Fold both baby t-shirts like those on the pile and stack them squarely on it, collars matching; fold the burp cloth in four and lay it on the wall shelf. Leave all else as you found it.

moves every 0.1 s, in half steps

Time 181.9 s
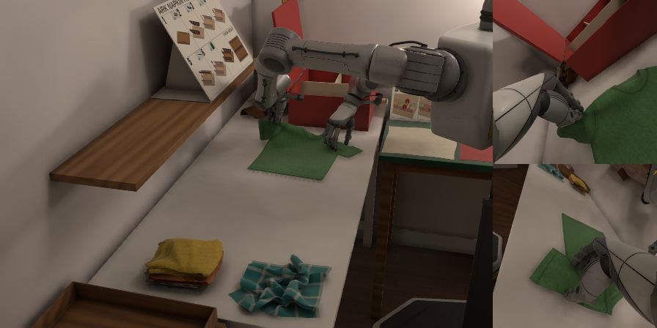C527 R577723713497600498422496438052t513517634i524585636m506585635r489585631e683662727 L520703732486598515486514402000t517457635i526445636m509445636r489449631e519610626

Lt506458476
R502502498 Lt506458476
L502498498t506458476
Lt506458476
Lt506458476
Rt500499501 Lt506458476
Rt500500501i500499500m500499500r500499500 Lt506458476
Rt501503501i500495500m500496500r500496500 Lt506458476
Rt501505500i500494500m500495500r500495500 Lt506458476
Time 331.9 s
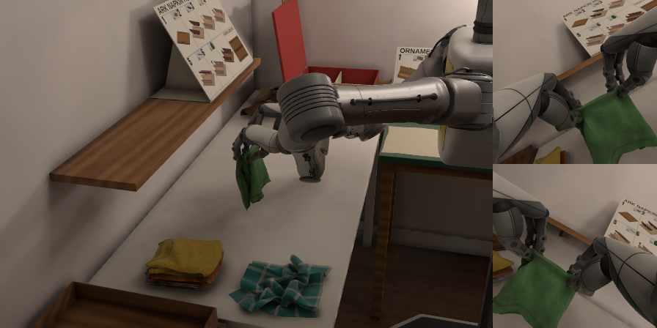C527 R499667604443582492418444513002t516537634i525553635m507556637r489552632e592682668 L491667579456582538576556467000t517461634i527445636m505444638r489448631e524595477

Rt506542479 Lt505460479 B496525500
R501498492t506542479 Lt505460479 B494537501
Rt506542479 Lt505460479 B493548501
Rt506542479 Lt505460479 B492556501
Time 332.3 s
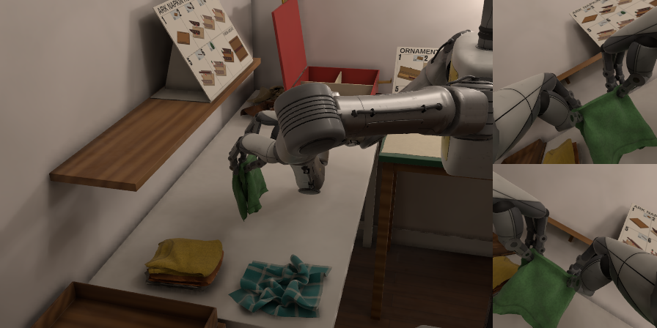C527 R496667587443582492418444513002t516537634i525553635m507556637r489552632e589682654 L489667562456582538576556467000t517461634i527445636m505444638r489448631e522595463

Rt506542479 Lt505460479 B491561501
Rt506542479 Lt505460479 B490565501
Rt506542479 Lt505460479 B490566501
Rt506542479 Lt505460479 B491565501
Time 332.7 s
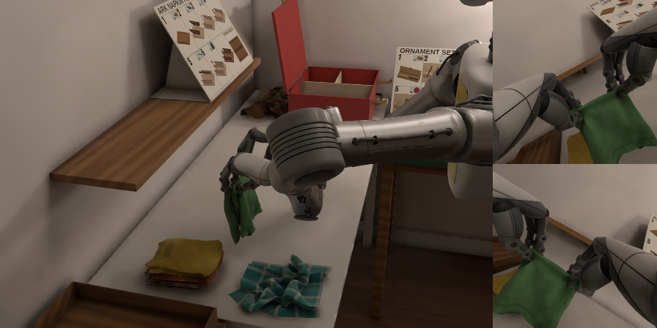C527 R492667559443582492418444513002t516537634i525553635m507556637r489552632e585682628 L484667535456582538576556468000t517461634i527445636m505444638r489448631e518595436

Rt506542479 Lt505460479 B491561502
Rt506542479 Lt505460479 B492555501
Rt506542479 Lt505460479 B493546501
Rt506542479 Lt505460479 B495536501
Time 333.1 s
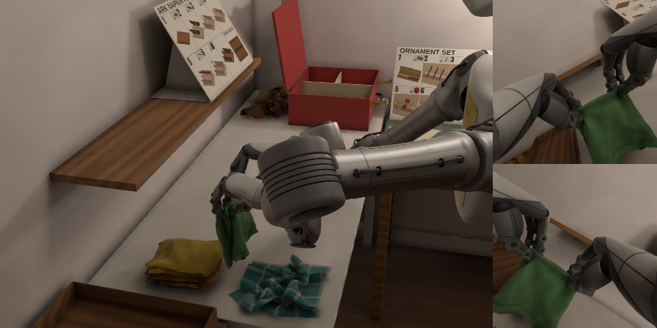C527 R488667537443582492418444512002t516537634i525553636m507556637r489552632e581682605 L481667512456581538576556468000t517461634i527445636m505444638r489448631e515595413

Rt506542479 Lt505460479 B496524501
Rt506542479 Lt505460479 B498512500
Rt506542479 Lt505460479
Rt506542479 Lt505460479
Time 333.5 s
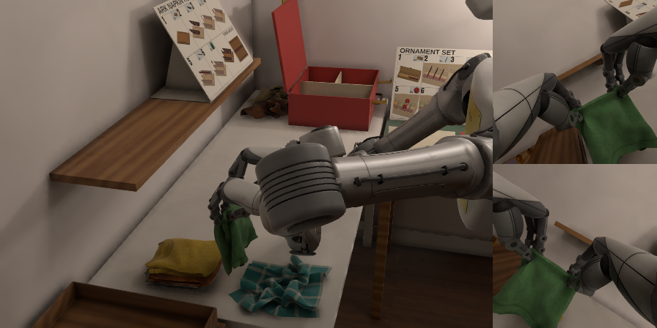C527 R487667532443582492418444512002t516537634i525553636m507556637r489552632e580683599 L480667508456582538576556468000t517461634i527445636m505444638r489448631e514595407

Rt506542479 Lt505460479
Rt506542479 Lt505460479
Rt506542479 Lt505460479
Rt506542479 Lt505460479
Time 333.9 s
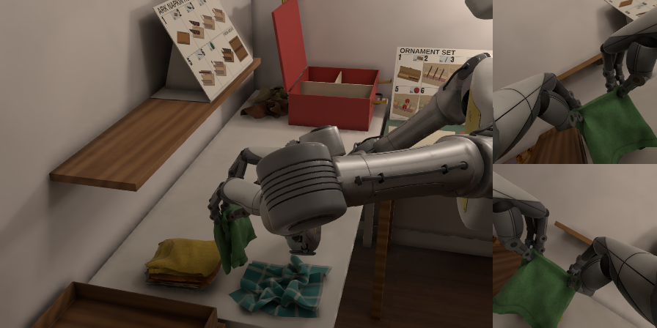C527 R487667532443582492418444512002t516537634i525553636m507556637r489552632e580682598 L480667508456582538576556468000t517461634i527445636m505444638r489448631e514595406

Rt506542479 Lt505460479
Rt506542479 Lt505460479
Rt506542479 Lt505460479
Rt506542479 Lt505460479
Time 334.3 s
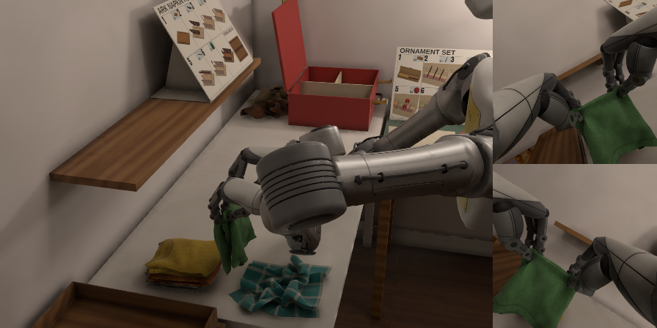C527 R487667533443582491418444512002t516537634i525553636m507556637r489552632e580682598 L480667508456582538576556468000t517461634i527445636m505444638r489448631e514595406

Rt506542479 Lt505460479
R500498502500500502500t506542479 L500498502502500502500t505460479
R493498507501500508500t506542479 L493498507503498508500t505460479
R484500514502500516500t506542479 L486500512506498515500t505460479
